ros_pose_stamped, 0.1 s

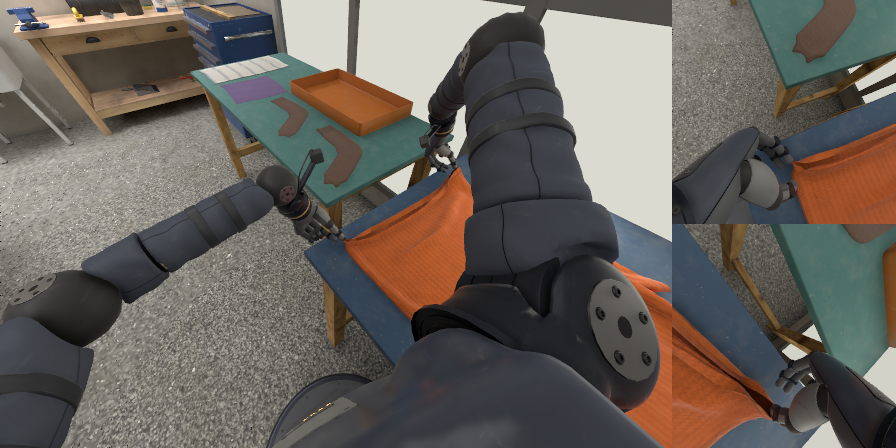R 427 -715 849, -61 -46 -65, 74 -4 -67, 23, tips 15 28 125, 24 65 125, 6 66 126, -10 40 66, -22 39 60. L 407 -254 848, -61 -47 -64, -74 4 67, 23, tips 15 -28 125, 24 -65 125, 6 -66 126, -10 -40 66, -21 -39 60. Base. Head -35 50. Camera 114 -45 1322, 53 -37 -77, -57 -82 0
right_pose: {position: {x: 0.4272, y: -0.7152, z: 0.8488}, orientation: {x: -0.594, y: -0.686, z: 0.410, w: 0.089}}
right_gripper: {position: 0.0226}
right_thumb: {thumb_x: 0.0153, thumb_y: 0.0279, thumb_z: 0.1247}
right_index: {index_x: 0.0237, index_y: 0.0654, index_z: 0.1251}
right_middle: {middle_x: 0.0062, middle_y: 0.0657, middle_z: 0.1255}
right_ring: {ring_x: -0.0099, ring_y: 0.0401, ring_z: 0.0659}
right_little: {little_x: -0.0215, little_y: 0.0395, little_z: 0.0595}
left_pose: {position: {x: 0.4074, y: -0.2545, z: 0.8481}, orientation: {x: 0.687, y: -0.591, z: -0.086, w: 0.413}}
left_gripper: {position: 0.0225}
left_thumb: {thumb_x: 0.0151, thumb_y: -0.0283, thumb_z: 0.1246}
left_index: {index_x: 0.0237, index_y: -0.0653, index_z: 0.1255}
left_middle: {middle_x: 0.0058, middle_y: -0.0663, middle_z: 0.1257}
left_ring: {ring_x: -0.0102, ring_y: -0.0401, ring_z: 0.0662}
left_little: {little_x: -0.0213, little_y: -0.0390, little_z: 0.0595}
base: {forward: 0.0000, left: 0.0000, turn_left: 0.000}
head: {pan: -0.611, tilt: 0.873}

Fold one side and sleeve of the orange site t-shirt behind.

right_pose: {position: {x: 0.4326, y: -0.7081, z: 0.8654}, orientation: {x: -0.638, y: -0.671, z: 0.371, w: 0.071}}
right_gripper: {position: 0.0228}
right_thumb: {thumb_x: 0.0150, thumb_y: 0.0276, thumb_z: 0.1248}
right_index: {index_x: 0.0238, index_y: 0.0658, index_z: 0.1253}
right_middle: {middle_x: 0.0062, middle_y: 0.0656, middle_z: 0.1255}
right_ring: {ring_x: -0.0099, ring_y: 0.0401, ring_z: 0.0660}
right_little: {little_x: -0.0213, little_y: 0.0395, little_z: 0.0595}
left_pose: {position: {x: 0.4145, y: -0.2525, z: 0.8659}, orientation: {x: 0.679, y: -0.625, z: -0.062, w: 0.380}}
left_gripper: {position: 0.0226}
left_thumb: {thumb_x: 0.0150, thumb_y: -0.0284, thumb_z: 0.1246}
left_index: {index_x: 0.0238, index_y: -0.0655, index_z: 0.1254}
left_middle: {middle_x: 0.0056, middle_y: -0.0660, middle_z: 0.1257}
left_ring: {ring_x: -0.0104, ring_y: -0.0404, ring_z: 0.0654}
left_little: {little_x: -0.0210, little_y: -0.0389, little_z: 0.0596}
base: {forward: 0.0001, left: 0.0000, turn_left: 0.000}
